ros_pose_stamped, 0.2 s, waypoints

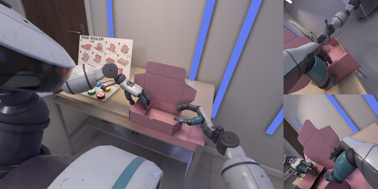R 707 -199 887, -3 98 -20, 98 7 21, 47, tips 21 24 153, 30 91 155, 6 92 155. L 715 27 854, 16 -27 -95, 6 96 -27, 49, tips 22 -26 153, 30 -96 155, 6 -95 154. Base. Camera 43 -249 1445, 76 30 -58, 39 -92 4
right_pose: {position: {x: 0.7070, y: -0.1992, z: 0.8866}, orientation: {x: -0.478, y: -0.611, z: -0.485, w: 0.403}}
right_gripper: {position: 0.0466}
right_thumb: {thumb_x: 0.0215, thumb_y: 0.0243, thumb_z: 0.1534}
right_index: {index_x: 0.0296, index_y: 0.0912, index_z: 0.1547}
right_middle: {middle_x: 0.0059, middle_y: 0.0915, middle_z: 0.1548}
left_pose: {position: {x: 0.7148, y: 0.0268, z: 0.8536}, orientation: {x: 0.020, y: 0.987, z: -0.136, w: 0.085}}
left_gripper: {position: 0.0489}
left_thumb: {thumb_x: 0.0219, thumb_y: -0.0261, thumb_z: 0.1532}
left_index: {index_x: 0.0296, index_y: -0.0959, index_z: 0.1546}
left_middle: {middle_x: 0.0062, middle_y: -0.0950, middle_z: 0.1545}
base: {forward: 0.0000, left: 0.0000, turn_left: 0.000}

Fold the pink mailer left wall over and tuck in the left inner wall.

right_pose: {position: {x: 0.7081, y: -0.1982, z: 0.8776}, orientation: {x: -0.474, y: -0.612, z: -0.488, w: 0.402}}
right_gripper: {position: 0.0498}
right_thumb: {thumb_x: 0.0092, thumb_y: 0.0205, thumb_z: 0.1522}
right_index: {index_x: 0.0295, index_y: 0.0914, index_z: 0.1541}
right_middle: {middle_x: 0.0051, middle_y: 0.0910, middle_z: 0.1548}
left_pose: {position: {x: 0.7166, y: 0.0276, z: 0.8494}, orientation: {x: 0.020, y: 0.989, z: -0.107, w: 0.096}}
left_gripper: {position: 0.0418}
left_thumb: {thumb_x: 0.0219, thumb_y: -0.0301, thumb_z: 0.1522}
left_index: {index_x: 0.0295, index_y: -0.0909, index_z: 0.1536}
left_middle: {middle_x: 0.0062, middle_y: -0.0920, middle_z: 0.1534}
